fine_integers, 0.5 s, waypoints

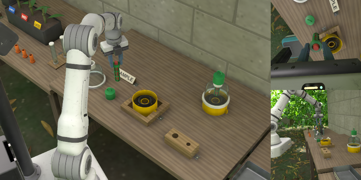R 440 435 245, 0 0 -100, 100 -7 0, 33. Camera -85 -791 1371, 32 64 -70, 88 -48 -4
43974,43522,24543,-22959,-21391,-21,3315

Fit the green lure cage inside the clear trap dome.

38968,62554,25437,-15473,-27287,-65,2923
